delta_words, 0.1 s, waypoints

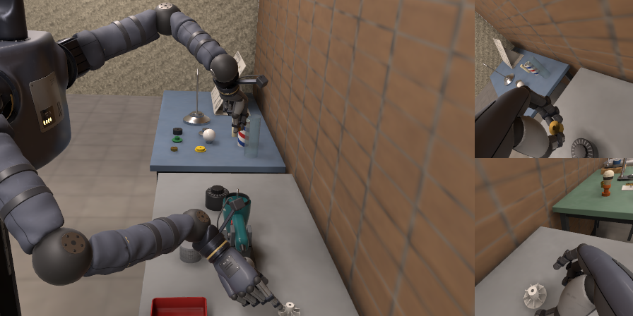R 108 667 832, 67 71 22, 31 0 -95, 47, tips 15 4 125, 15 89 126, 6 44 74, -10 40 66, -21 39 59. L 26 459 1320, 0 100 0, -31 0 -95, 12, tips 14 -33 124, 24 -59 124, 7 -62 125, -10 -43 56, -22 -42 51. Camera 735, 2 39 92, 100 -5 0

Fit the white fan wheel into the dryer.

R right 29 down 29 away 10 close 16t500511500i500489500m500500499r500501500l500500500 L right 0 tipaway 0 close 12t503478492i498509497m499512495r500500500l501501501
